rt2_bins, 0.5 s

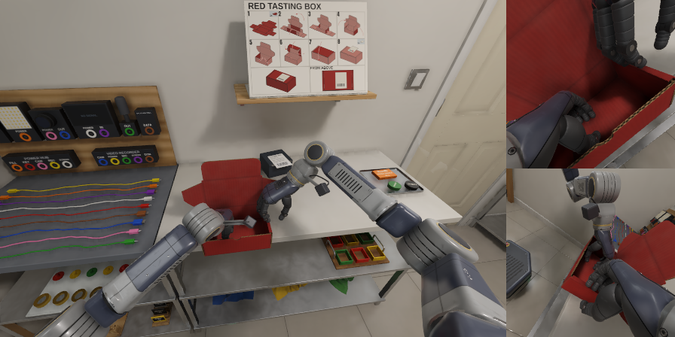R 528 -126 908, -6 3 -100, 0 100 3, 26, tips 15 24 124, 21 66 124, 4 66 124, -12 70 121, -27 72 110. L 532 19 837, 1 -8 -100, -99 13 -2, 26, tips 15 -26 123, 21 -67 125, 4 -68 124, -13 -70 122, -28 -72 109. Base. Head -7 36. Camera 113 -10 1397, 81 -10 -58, -12 -99 0

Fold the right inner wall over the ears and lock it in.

0 128 127 150 129 128 128 121 128 122 128 128 139 128 129 139 129 128 134 128 128 134 128 129 128 128 128 128 128 192 128 128 128 128 128 128 128 128 128 128 128 128 128 128 128 128 128 128 128 128
